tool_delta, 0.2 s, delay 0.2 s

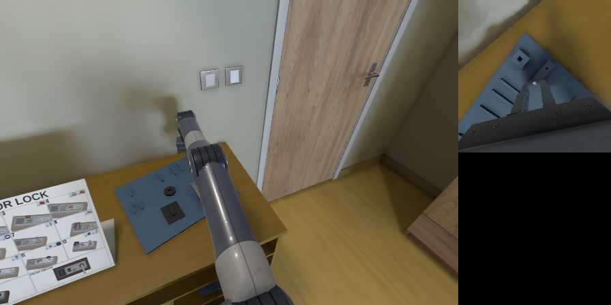R -173 672 771, -1 99 11, 99 0 10, 25. Base. Camera 734, 0 64 77, 100 0 0

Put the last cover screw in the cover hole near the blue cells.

R500499502500501500500 B500500500
